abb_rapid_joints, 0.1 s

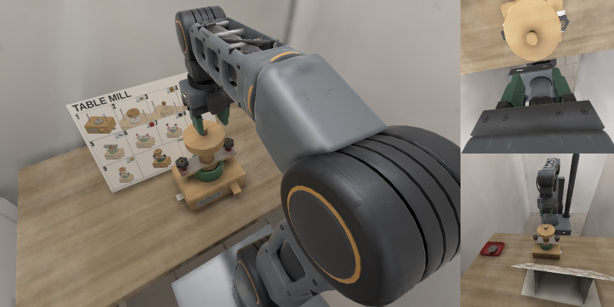R joints 5 -14 110 0 83 -5, 360 -28 323, 0 0 -100, 0 -100 0, 50. Torso joints 488. Base. Camera 6 127 662, 56 -33 -76, -51 -86 0
MoveAbsJ [5.2,-13.5,110.3,-0.2,83.1,-5.5], vmax, fine, tool0;
g_MoveTo 50.1;
Set_torso [488.1];
Set_base [0.0,0.0,0.0];

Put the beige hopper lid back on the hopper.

MoveAbsJ [6.0,-20.1,114.0,-0.2,86.2,-6.2], vmax, fine, tool0;
